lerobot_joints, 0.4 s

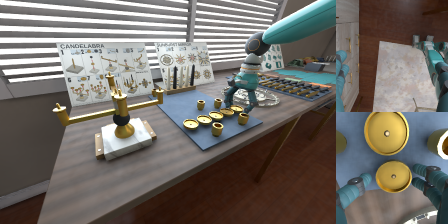R joints 50 91 -64 84 97 -60 16, 404 -552 30, 1 1 -100, 98 -19 0, 61, tips 0 -40 145, 12 38 146, -12 38 147. L joints 88 137 -54 120 -55 102 -77, 221 468 396, 0 0 -100, 0 -100 0, 126, tips 0 75 145, 12 -74 147, -12 -74 147. Torso joints 464. Base. Head -34 30. Camera 182 -51 276, 72 -48 -50, -56 -83 0
{"right_j1.pos": 49.7, "right_j2.pos": 90.7, "right_j3.pos": -64.1, "right_j4.pos": 84.3, "right_j5.pos": 97.3, "right_j6.pos": -60.4, "right_j7.pos": 15.9, "right_grip.pos": 48, "right_thumb_x.pos": 0.0, "right_thumb_y.pos": -39.7, "right_thumb_z.pos": 145.2, "right_index_x.pos": 11.5, "right_index_y.pos": 38.2, "right_index_z.pos": 146.4, "right_middle_x.pos": -11.5, "right_middle_y.pos": 37.9, "right_middle_z.pos": 146.7, "left_j1.pos": 87.6, "left_j2.pos": 136.9, "left_j3.pos": -54.2, "left_j4.pos": 119.9, "left_j5.pos": -54.8, "left_j6.pos": 102.4, "left_j7.pos": -76.9, "left_grip.pos": 100, "left_thumb_x.pos": 0.0, "left_thumb_y.pos": 75.1, "left_thumb_z.pos": 145.4, "left_index_x.pos": 11.5, "left_index_y.pos": -74.1, "left_index_z.pos": 146.5, "left_middle_x.pos": -11.5, "left_middle_y.pos": -74.1, "left_middle_z.pos": 146.5, "t1.pos": 463.8, "forward.pos": 0.0, "left.pos": 0.0, "turn_left.pos": 0.0, "pan.pos": -33.9, "tilt.pos": 30.0}

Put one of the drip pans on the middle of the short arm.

{"right_j1.pos": 49.7, "right_j2.pos": 90.7, "right_j3.pos": -64.1, "right_j4.pos": 84.2, "right_j5.pos": 97.3, "right_j6.pos": -60.4, "right_j7.pos": 15.9, "right_grip.pos": 30, "right_thumb_x.pos": 0.0, "right_thumb_y.pos": -27.5, "right_thumb_z.pos": 145.2, "right_index_x.pos": 11.5, "right_index_y.pos": 26.2, "right_index_z.pos": 146.4, "right_middle_x.pos": -11.5, "right_middle_y.pos": 25.7, "right_middle_z.pos": 146.7, "left_j1.pos": 87.7, "left_j2.pos": 137.0, "left_j3.pos": -54.2, "left_j4.pos": 119.9, "left_j5.pos": -54.8, "left_j6.pos": 102.4, "left_j7.pos": -76.9, "left_grip.pos": 100, "left_thumb_x.pos": 0.0, "left_thumb_y.pos": 75.1, "left_thumb_z.pos": 145.4, "left_index_x.pos": 11.5, "left_index_y.pos": -74.1, "left_index_z.pos": 146.5, "left_middle_x.pos": -11.5, "left_middle_y.pos": -74.1, "left_middle_z.pos": 146.5, "t1.pos": 463.8, "forward.pos": -0.1, "left.pos": -0.2, "turn_left.pos": 0.0, "pan.pos": -33.9, "tilt.pos": 30.0}
